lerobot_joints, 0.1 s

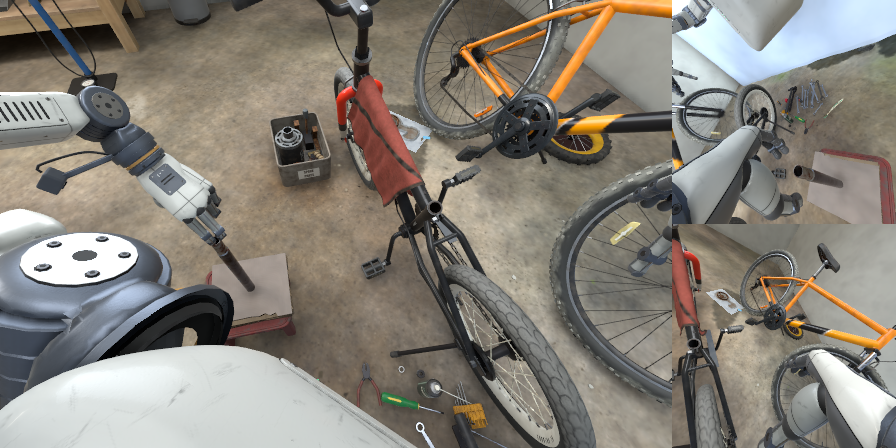R joints 100 66 -89 121 -112 76 -122, 453 -207 668, 0 0 -100, 100 0 0, 96, tips 15 -12 123, 21 106 124, 4 106 125, -13 107 122, -28 104 102. L joints 52 110 -83 105 134 -69 -120, 208 390 524, 6 2 -100, 9 100 3, 56, tips 15 -11 124, 24 -82 125, 6 -82 125, -10 -40 66, -21 -39 59. Torso joints 207. Camera 99 34 983, 45 26 -85, 51 -86 0
{"right_j1.pos": 100.2, "right_j2.pos": 65.9, "right_j3.pos": -89.0, "right_j4.pos": 120.9, "right_j5.pos": -111.8, "right_j6.pos": 75.8, "right_j7.pos": -122.3, "right_grip.pos": 100, "right_thumb_x.pos": 15.0, "right_thumb_y.pos": -12.0, "right_thumb_z.pos": 123.1, "right_index_x.pos": 21.1, "right_index_y.pos": 105.6, "right_index_z.pos": 124.2, "right_middle_x.pos": 3.9, "right_middle_y.pos": 106.3, "right_middle_z.pos": 125.3, "right_ring_x.pos": -12.5, "right_ring_y.pos": 106.7, "right_ring_z.pos": 121.6, "right_little_x.pos": -28.2, "right_little_y.pos": 104.3, "right_little_z.pos": 102.2, "left_j1.pos": 51.7, "left_j2.pos": 110.5, "left_j3.pos": -83.0, "left_j4.pos": 105.1, "left_j5.pos": 133.8, "left_j6.pos": -68.7, "left_j7.pos": -119.8, "left_grip.pos": 59, "left_thumb_x.pos": 14.9, "left_thumb_y.pos": -10.8, "left_thumb_z.pos": 124.2, "left_index_x.pos": 23.7, "left_index_y.pos": -82.2, "left_index_z.pos": 124.9, "left_middle_x.pos": 6.5, "left_middle_y.pos": -82.4, "left_middle_z.pos": 125.1, "left_ring_x.pos": -9.6, "left_ring_y.pos": -39.8, "left_ring_z.pos": 65.8, "left_little_x.pos": -21.1, "left_little_y.pos": -39.1, "left_little_z.pos": 59.4, "t1.pos": 206.6}

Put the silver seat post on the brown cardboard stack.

{"right_j1.pos": 100.2, "right_j2.pos": 65.9, "right_j3.pos": -89.0, "right_j4.pos": 120.9, "right_j5.pos": -111.8, "right_j6.pos": 75.8, "right_j7.pos": -122.3, "right_grip.pos": 100, "right_thumb_x.pos": 14.9, "right_thumb_y.pos": -12.0, "right_thumb_z.pos": 123.1, "right_index_x.pos": 21.1, "right_index_y.pos": 105.6, "right_index_z.pos": 124.3, "right_middle_x.pos": 3.9, "right_middle_y.pos": 106.3, "right_middle_z.pos": 125.3, "right_ring_x.pos": -12.6, "right_ring_y.pos": 106.7, "right_ring_z.pos": 121.6, "right_little_x.pos": -28.2, "right_little_y.pos": 104.3, "right_little_z.pos": 102.2, "left_j1.pos": 52.6, "left_j2.pos": 110.8, "left_j3.pos": -79.6, "left_j4.pos": 99.7, "left_j5.pos": 134.9, "left_j6.pos": -76.2, "left_j7.pos": -120.9, "left_grip.pos": 59, "left_thumb_x.pos": 14.5, "left_thumb_y.pos": -11.2, "left_thumb_z.pos": 124.5, "left_index_x.pos": 23.2, "left_index_y.pos": -82.3, "left_index_z.pos": 124.7, "left_middle_x.pos": 6.4, "left_middle_y.pos": -82.8, "left_middle_z.pos": 124.8, "left_ring_x.pos": -9.6, "left_ring_y.pos": -39.8, "left_ring_z.pos": 65.7, "left_little_x.pos": -20.9, "left_little_y.pos": -39.0, "left_little_z.pos": 59.5, "t1.pos": 206.6}
